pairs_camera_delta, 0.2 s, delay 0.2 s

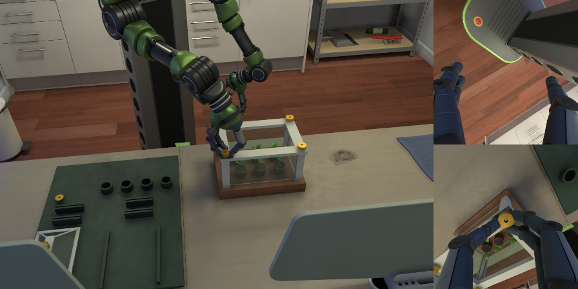R 27 17 1114, 3 77 63, -89 -26 36, 11, tips 0 -16 144, 12 16 146, -12 7 144. L 49 -179 1706, -29 65 70, -87 -49 10, 126, tips 0 75 145, 12 -74 147, -12 -74 147. Base. Camera 1640, -3 -78 -63

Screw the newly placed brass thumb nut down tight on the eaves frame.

R: position x=-3 y=+2 z=-4 rotation rx=-0.4 ry=+5.6 rz=+4.1 grip=-11 thumb thumb_x=+0 thumb_y=+21 thumb_z=-10 index index_x=+0 index_y=-20 index_z=-9 middle middle_x=+0 middle_y=-8 middle_z=-3 | L: position x=+0 y=+0 z=+0 | base forward=+0 left=+0 turn_left=+0.0
